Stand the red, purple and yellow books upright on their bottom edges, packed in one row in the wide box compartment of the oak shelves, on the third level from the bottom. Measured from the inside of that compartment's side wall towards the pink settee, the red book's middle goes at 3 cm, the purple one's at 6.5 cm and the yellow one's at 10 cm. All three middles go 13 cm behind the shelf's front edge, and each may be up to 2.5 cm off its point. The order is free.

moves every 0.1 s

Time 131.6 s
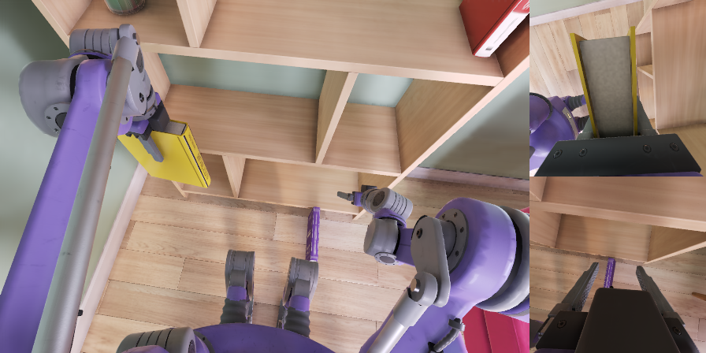C564 R570708335495590544599509494070e554569266 L442626329493600501522500597032e458552226 E508564

R487552494486501500500
R487552494486501500500
R487551493486501500500
R486551493486501499500
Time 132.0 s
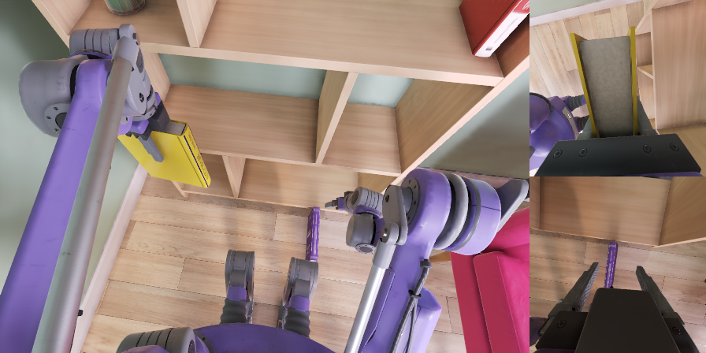C564 R565728332495596527599507491070e556586283 L442626329493600501522500597032e458552226 E508564

R485551492486501499500
R486550491487501499500
R486549489488501499500
R485549488488501499500
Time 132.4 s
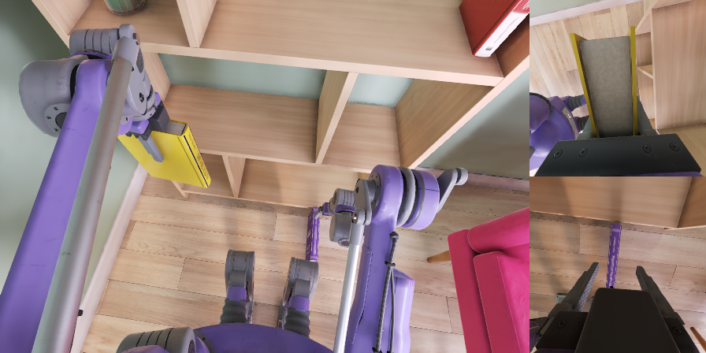C564 R558753328498600506599503488070e553605295 L442626329493600501522500597032e458552226 E508564

R488547490490502499500
R491544492493501499500
R495535495
R498525498499500500500
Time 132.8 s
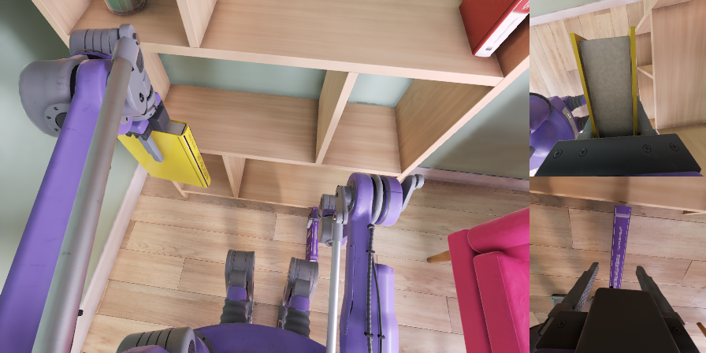C564 R554772324499600495599500487070e551624300 L442626329493600501522500597032e458552226 E508564

R500515500
R500508500
R500503500
R500501500
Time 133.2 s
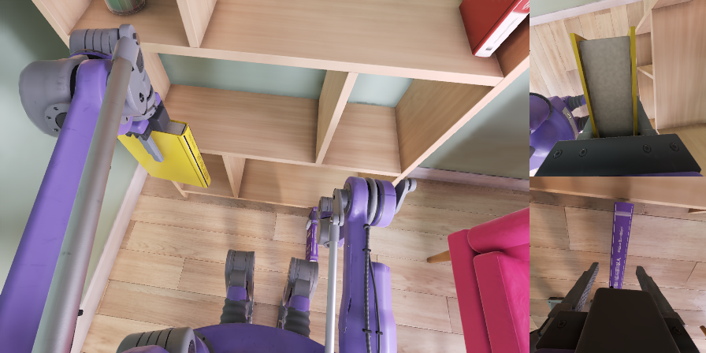C564 R554776324499600495599500487070e551629301 L442626329493600501522500598032e458552226 E508564

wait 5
R500500501
hold
hold
hold
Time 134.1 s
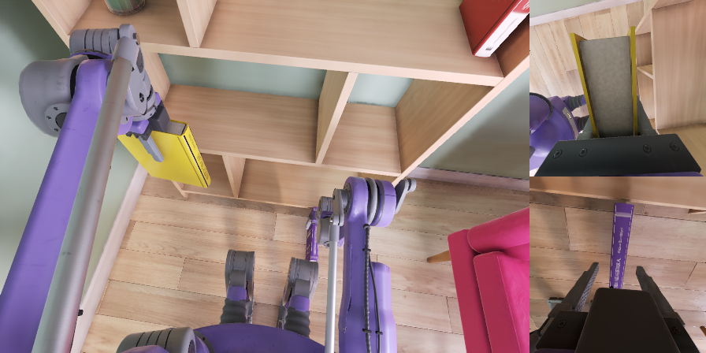C564 R554776325499600495599500487070e551629301 L442626329493600501522500598032e458552226 E508564

R500505500
R500511499
R500518498
R500522498
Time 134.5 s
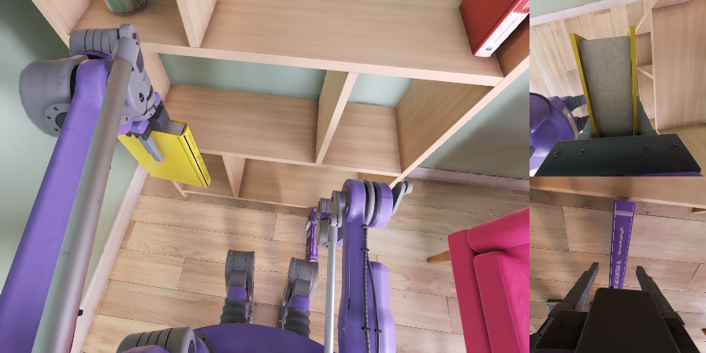C564 R554781324499600495599500487070e551633301 L442626329493600501522500597032e458552226 E508564

R500524498
R499524498
R499523498
R500521499
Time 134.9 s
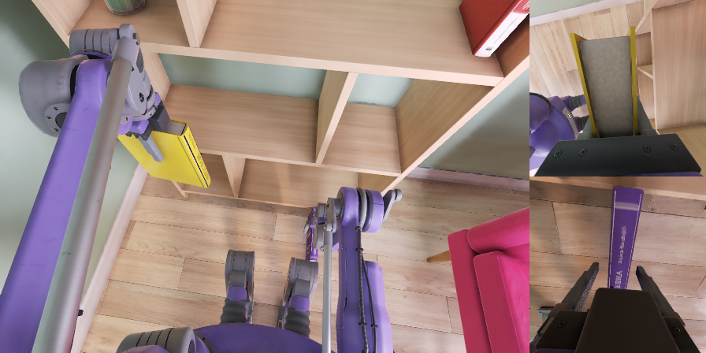C564 R553791323499600495599500487070e551644301 L442626329493600501522500598032e458552226 E508564

R500516499
R500510499
R500505499
hold
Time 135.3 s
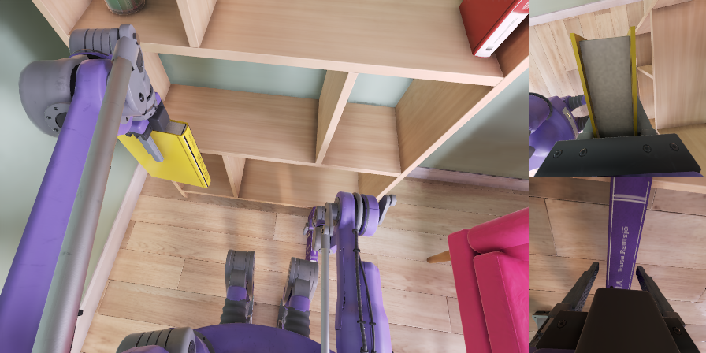C564 R554796323499600495599500487070e551649301 L442626329493600501522500597032e458552226 E508564

hold
hold
R500500500500500500460
R500500500500500500460
R500500500500500500460
